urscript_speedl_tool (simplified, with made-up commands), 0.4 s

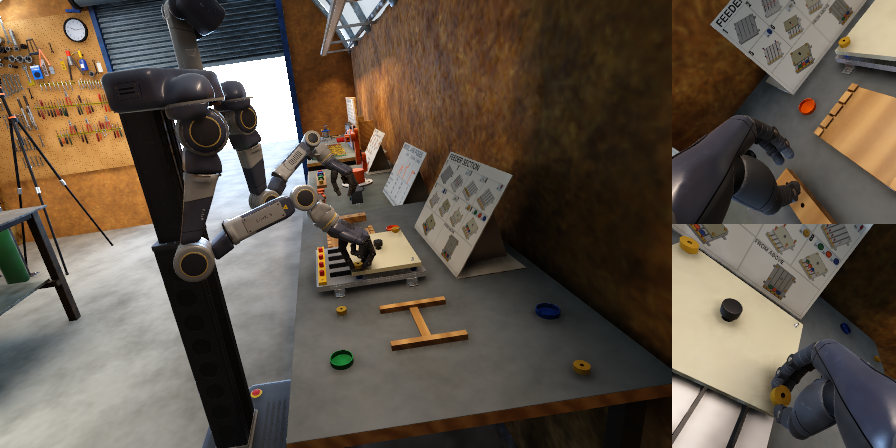R 0 446 939, 1 100 1, 100 -1 -3, 15, tips 8 30 123, 25 58 125, 6 62 125, -10 43 56, -22 42 51. L -19 376 1446, 0 100 0, -96 0 29, 27, tips 15 -26 124, 24 -68 126, 6 -68 125, -10 -41 66, -21 -39 59. Base. Camera 519, -5 33 94, 99 14 0

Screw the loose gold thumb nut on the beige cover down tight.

right: speedl(in_tool([-0.001, 0.000, 0.000, 0.00, 0.00, 0.03]), a=5)
right: rq_move(253)
right: set_thumb([0.001, -0.004, 0.002])
right: set_index([0.000, 0.000, 0.000])
right: set_middle([0.000, 0.003, 0.002])
right: set_ring([0.000, 0.000, 0.000])
right: set_little([0.000, 0.000, 0.000])
left: speedl(in_tool([0.001, -0.001, 0.000, 0.00, 0.00, 0.00]), a=5)
left: rq_move(184)
left: set_thumb([0.000, 0.000, 0.000])
left: set_index([0.000, 0.000, 0.000])
left: set_middle([0.000, 0.000, 0.000])
left: set_ring([0.000, 0.000, 0.000])
left: set_little([0.000, 0.000, 0.000])
set_base([0.000, 0.000, 0.000])
